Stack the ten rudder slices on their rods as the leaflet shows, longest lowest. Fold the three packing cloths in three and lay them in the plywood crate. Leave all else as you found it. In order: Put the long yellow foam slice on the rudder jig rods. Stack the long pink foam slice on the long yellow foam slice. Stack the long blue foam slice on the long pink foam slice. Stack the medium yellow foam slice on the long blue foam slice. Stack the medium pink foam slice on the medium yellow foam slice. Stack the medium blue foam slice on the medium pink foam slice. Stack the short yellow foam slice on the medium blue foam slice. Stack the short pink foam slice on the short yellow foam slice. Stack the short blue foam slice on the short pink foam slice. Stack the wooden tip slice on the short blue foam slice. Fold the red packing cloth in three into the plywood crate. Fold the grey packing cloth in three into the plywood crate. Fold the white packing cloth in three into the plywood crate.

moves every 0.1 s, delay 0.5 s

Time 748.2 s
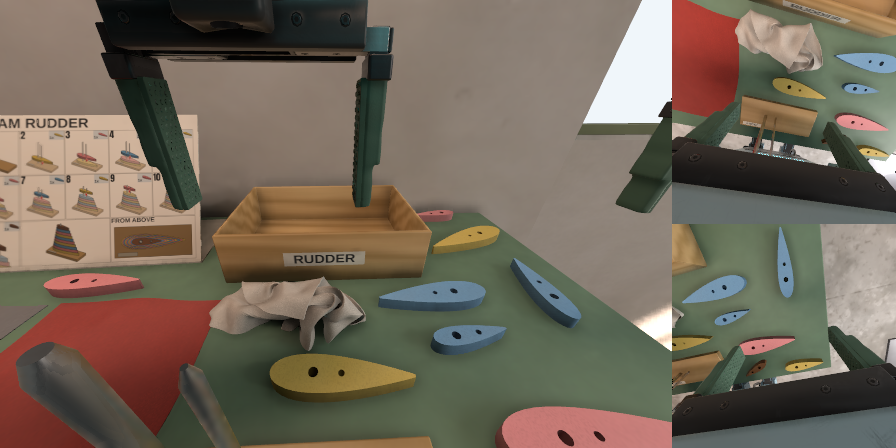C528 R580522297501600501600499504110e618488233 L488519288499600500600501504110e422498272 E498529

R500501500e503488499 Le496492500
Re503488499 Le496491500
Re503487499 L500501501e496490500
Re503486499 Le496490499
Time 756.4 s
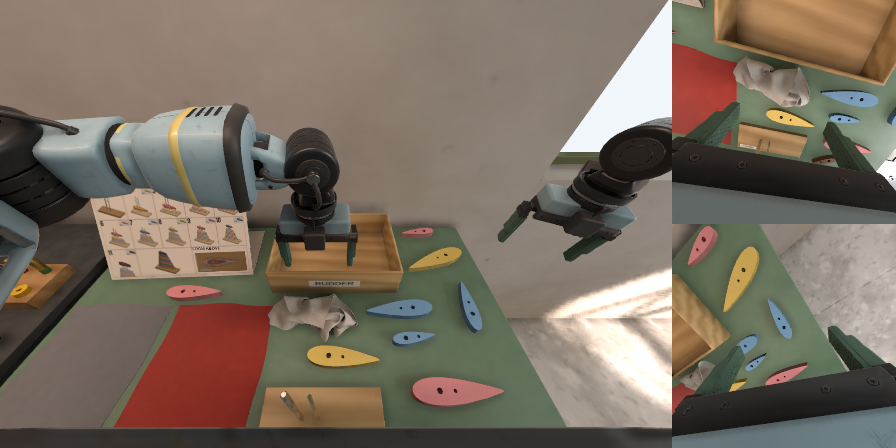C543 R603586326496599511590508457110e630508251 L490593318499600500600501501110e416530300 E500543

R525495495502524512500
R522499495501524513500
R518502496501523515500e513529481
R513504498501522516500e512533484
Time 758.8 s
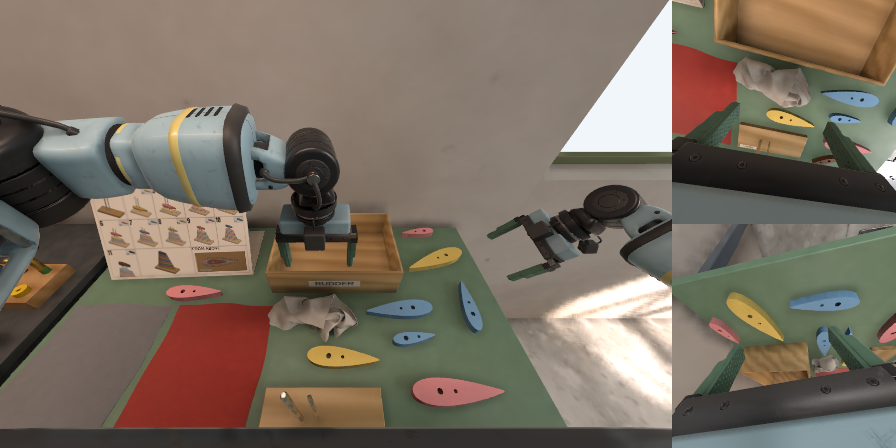C543 R601616343450586510501512401110e633567261 L490593318499600500600501501110e416530300 E500543

R489493516500492488500e482485524
R491492515500493488500e482485521
R494489514501494489500e484483518
R496489513501495489500e485484515
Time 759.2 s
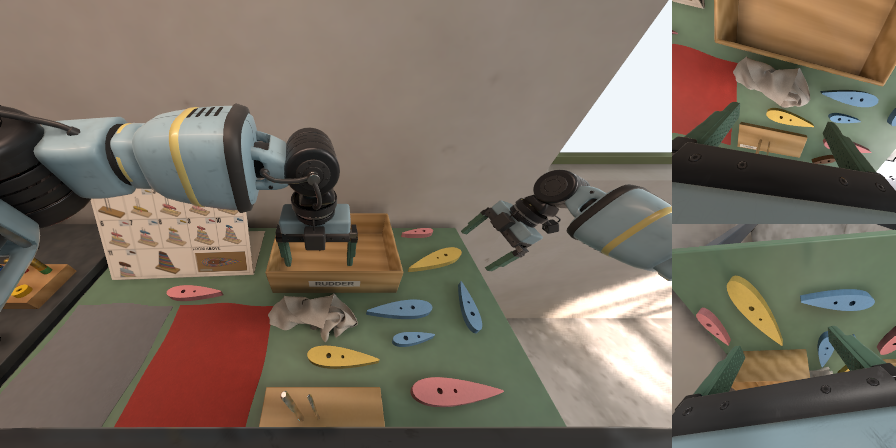C543 R592618351463593501517508402110e625563274 L490593318499600500600501501110e416530300 E500543

R498489512501496490500e486486513
R499488511501496491500e488487511
R500488509501497492500e490487509
R499490507501497493500e491490507
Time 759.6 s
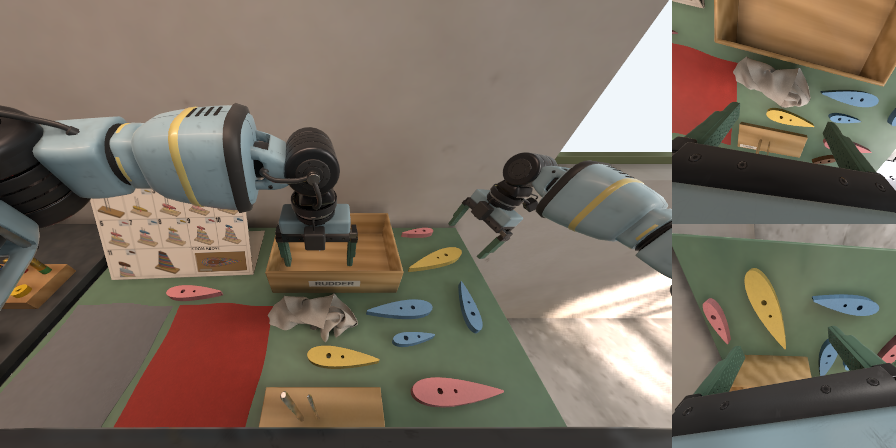C543 R589614357479598498529504404110e617557284 L490593318499600500600501501110e416530300 E500543

R500491506501498494500e493491505
R500494505501499496500e495493503
R501497503501499497500 L500501500
R501497502
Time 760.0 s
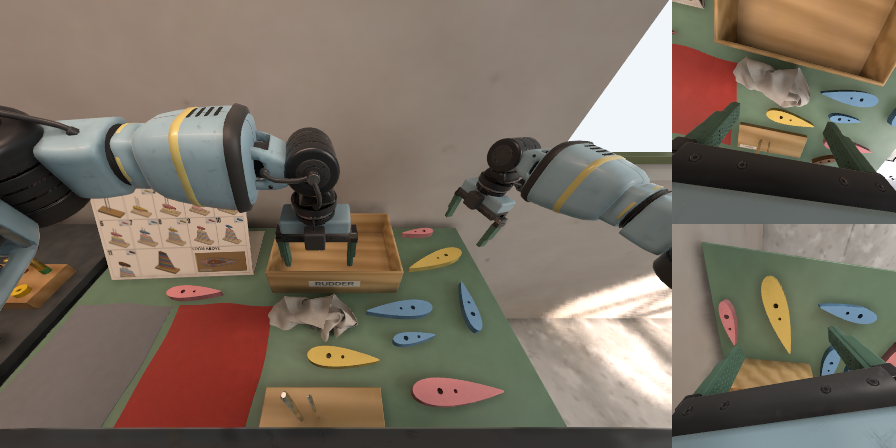C543 R588609362493600498535501406110e612551288 L490593318499600500600501501110e416530300 E500543

R500500500500500500500
hold
hold
R500502500500500500480 L494501500500497500500
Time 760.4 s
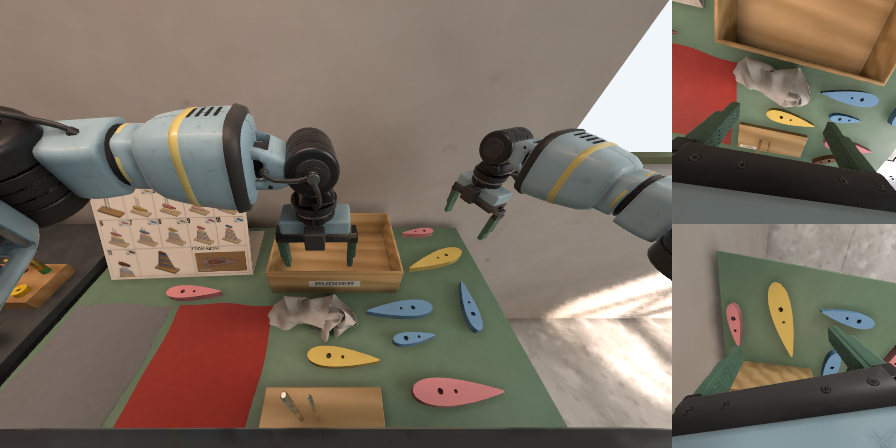C543 R588606364500600500537500407110e610548290 L490593318499600500600501501110e416530300 E500543

R500504500 L487501500500494500500
R500507501 L478502500500489500500
R500509501 L470503500500486500500
R500512501 L465504500500483500500
R500512501 L463504500500482500500
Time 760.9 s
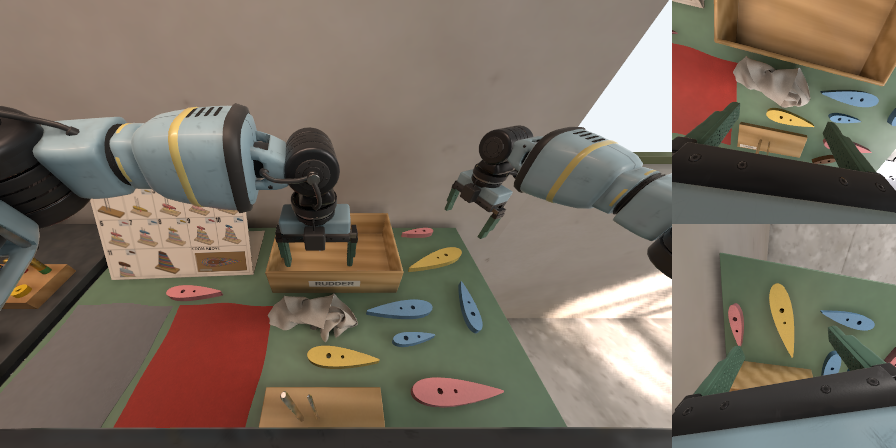C543 R588606364500600500537500407110e610548290 L490593318499600500600501501110e415530300 E500543

R501512501 L463504500500482500500e469500485
R501512501500501500500 L462504500500482500500e469499483
R501513501 L462505500500481500500e470501482
R501512501 L463504500500481500500
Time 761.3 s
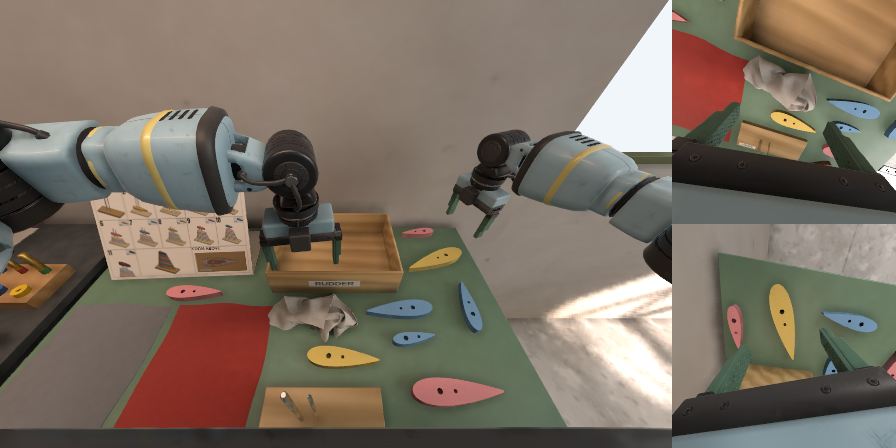C543 R588609364500600500537500407090e609550291 L480594318500600500598500518110e404531296 E500543

R501511502 L463504500500482500500
R501513501 L462505500500482500500
R501513501 L462504500499482500500
R501512501 L462504500499482500500
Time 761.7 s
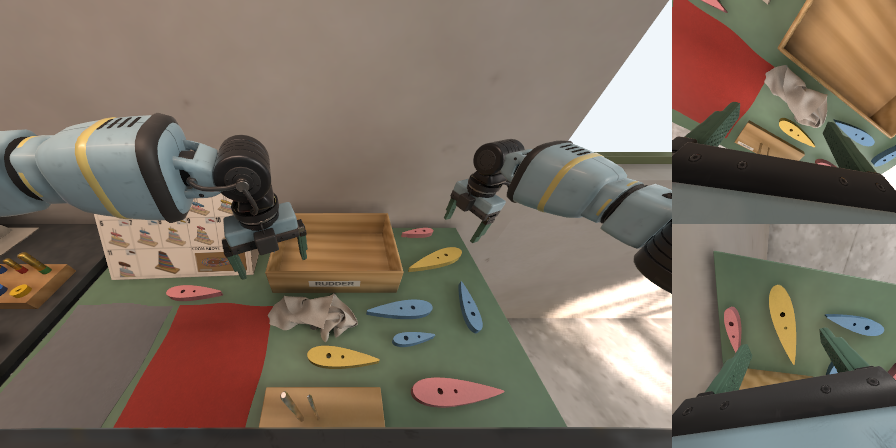C543 R588615365500600500536500407090e608552291 L463596318500600500590500545110e391531289 E500543

R500512501 L462504500500481500500e478503477
R500512501 L462505500500481501500e480501477
R501512501 L463504500500482500500
R501512502500501500500 L463504500500482500500
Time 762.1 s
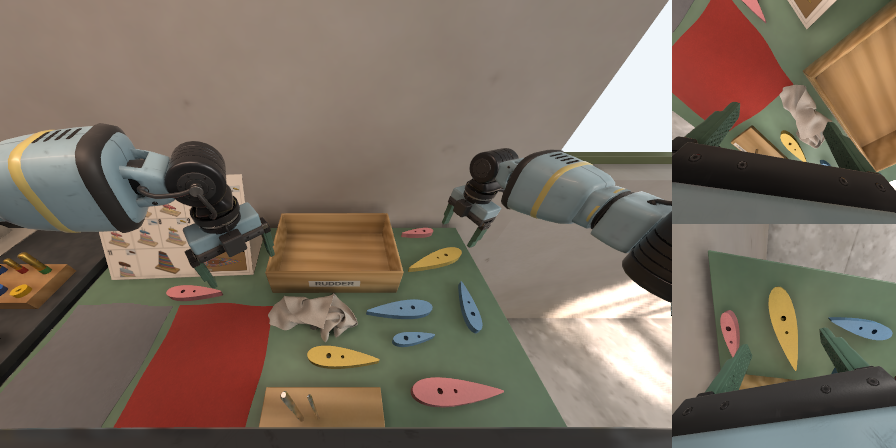C543 R589620365500600500536500407090e607555291 L447598318500600500574500567110e379534280 E500543

R501513501 L462505500500482500500
R501512502 L462504500500482500500
R501512501 L463504500500482500500
R500512501 L463504500500482501500
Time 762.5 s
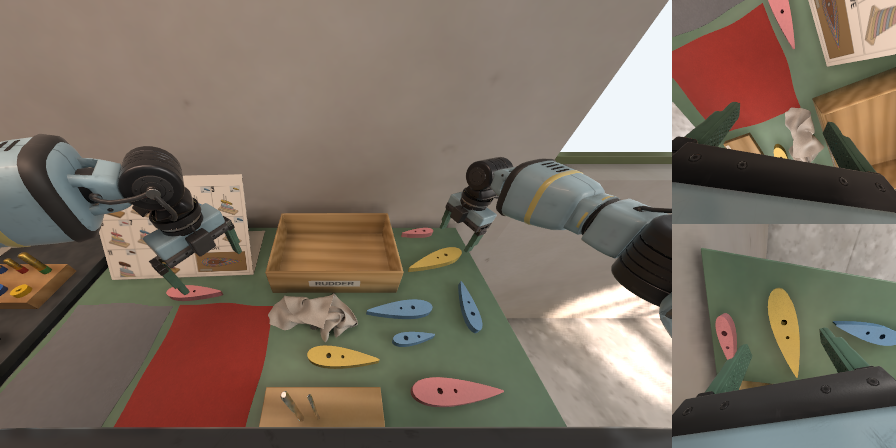C543 R589625366500600500536500407090e605558292 L431600318500600500552500585110e370536270 E500543

R501511501 L465504500500483501500
R501510501 L470503500500485500500
R501507501 L478502500500489500500
R500505501 L486501500500493500500
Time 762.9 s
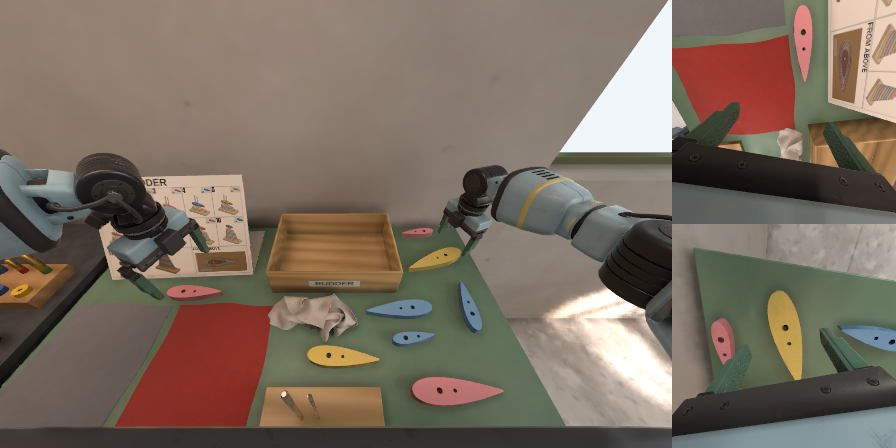C543 R590631367500600500535500406090e604561293 L415602318501600500528500596110e363539260 E500543

L493501500
hold
hold
hold
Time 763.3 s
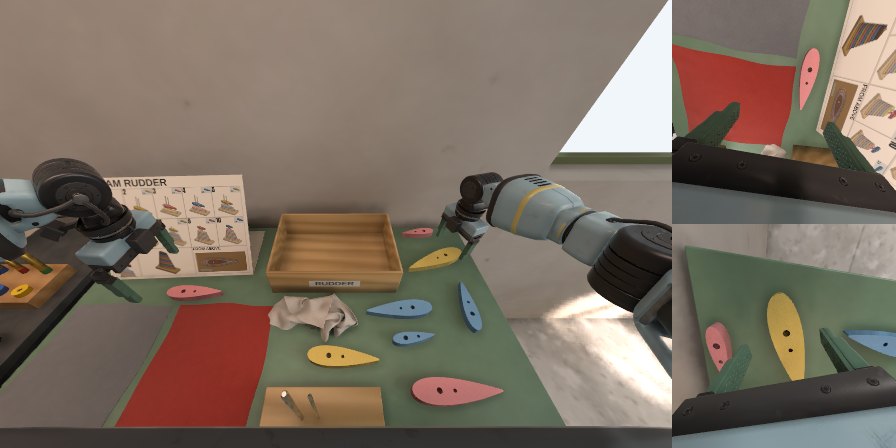C543 R590635367500600500535500406090e602563293 L401603318500600500504500600110e360541253 E500543

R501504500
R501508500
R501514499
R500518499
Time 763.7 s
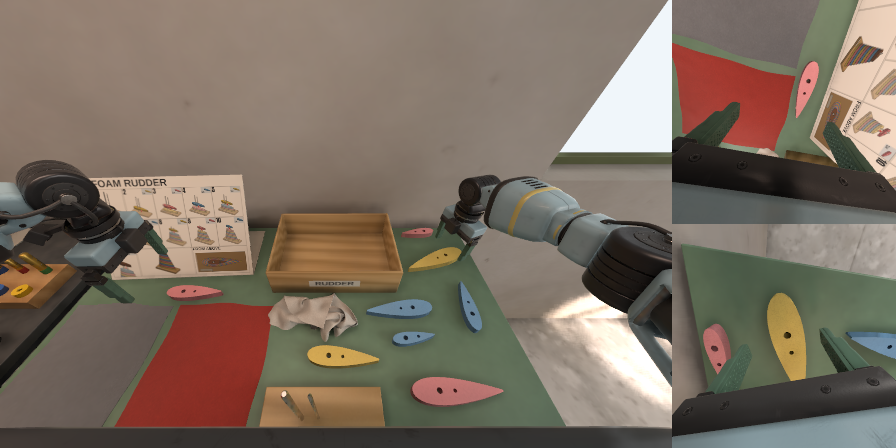C543 R590636367500600500535500406090e602563294 L399604318500600500500500600110e359542252 E500543

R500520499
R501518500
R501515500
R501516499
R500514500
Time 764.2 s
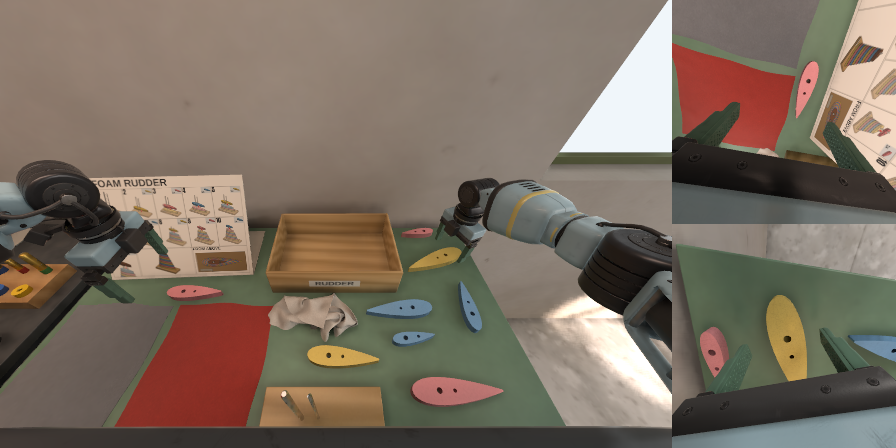C543 R590641367500600500535500406090e600566294 L399604318500600500500500600110e359542253 E500543

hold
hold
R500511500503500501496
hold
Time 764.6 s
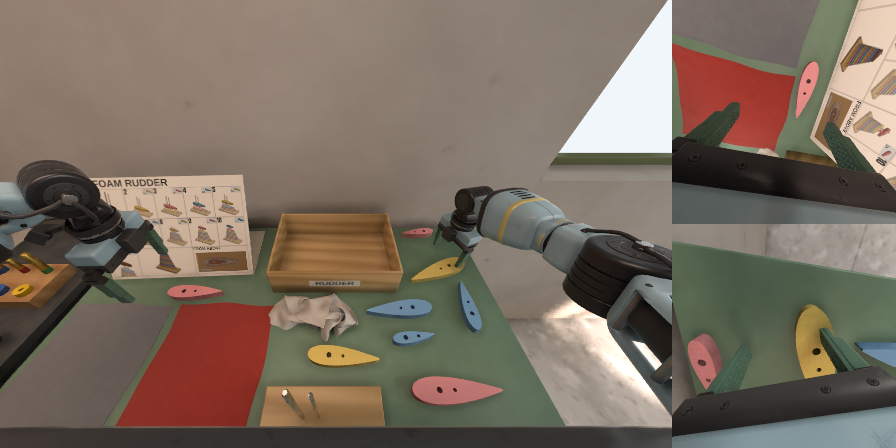C543 R591645367501600498535498406090e597569295 L399604318500600500500500600110e359542253 E500543

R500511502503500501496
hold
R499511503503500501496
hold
